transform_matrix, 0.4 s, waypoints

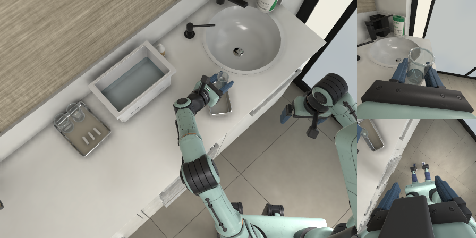R 298 14 317, 0 0 -100, 0 -100 0, 94. L 502 226 147, 69 -66 -31, -69 -72 0, 44. Camera -80 378 1343, 33 1 -94, 5 -100 1
right matrix: 1.000 0.000 0.000 0.298 0.000 -1.000 0.000 0.014 0.000 0.000 -1.000 0.317; gripper: 0.094
left matrix: 0.222 -0.693 0.686 0.502 -0.213 -0.721 -0.659 0.226 0.952 0.001 -0.307 0.147; gripper: 0.044

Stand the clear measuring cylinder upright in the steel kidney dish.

right matrix: 1.000 0.000 0.000 0.297 0.000 -1.000 0.000 0.013 0.000 0.000 -1.000 0.317
left matrix: 0.217 -0.704 0.676 0.502 -0.218 -0.710 -0.670 0.224 0.952 -0.002 -0.307 0.128; gripper: 0.040
